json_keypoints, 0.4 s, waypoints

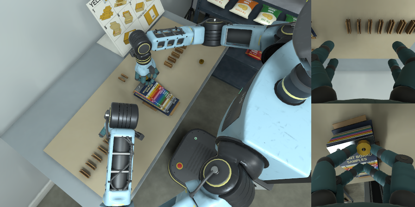R 474 -20 940, -12 3 -99, -24 -97 0, 18, tips 19 -16 131, 19 18 130, -19 6 126, -19 -5 127. L 433 239 1019, 34 1 -94, -1 100 1, 98, tips 19 57 131, 19 -57 131, -19 -57 132, -19 57 131. Base. Camera 195 328 1674, 23 -34 -91, -83 -55 -1
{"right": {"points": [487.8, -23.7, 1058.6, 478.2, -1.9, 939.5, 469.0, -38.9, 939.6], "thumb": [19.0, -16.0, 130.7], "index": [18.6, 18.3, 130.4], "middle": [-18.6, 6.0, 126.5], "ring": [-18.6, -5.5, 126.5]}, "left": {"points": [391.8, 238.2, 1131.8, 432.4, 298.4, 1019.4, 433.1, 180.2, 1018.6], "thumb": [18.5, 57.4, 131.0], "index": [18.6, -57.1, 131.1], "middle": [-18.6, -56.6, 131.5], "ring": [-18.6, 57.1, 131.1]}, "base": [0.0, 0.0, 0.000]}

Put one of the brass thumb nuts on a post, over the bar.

{"right": {"points": [486.4, -24.3, 1057.9, 476.4, 0.1, 939.0, 466.2, -41.1, 939.0], "thumb": [19.2, -19.7, 131.0], "index": [18.6, 21.4, 130.3], "middle": [-18.6, 9.3, 126.7], "ring": [-18.6, -8.8, 126.9]}, "left": {"points": [391.5, 238.2, 1131.9, 432.2, 298.5, 1019.6, 432.9, 180.0, 1018.7], "thumb": [18.5, 58.1, 130.7], "index": [18.6, -57.1, 131.0], "middle": [-18.6, -56.9, 131.5], "ring": [-18.6, 57.5, 131.0]}, "base": [-0.2, 0.0, 0.000]}
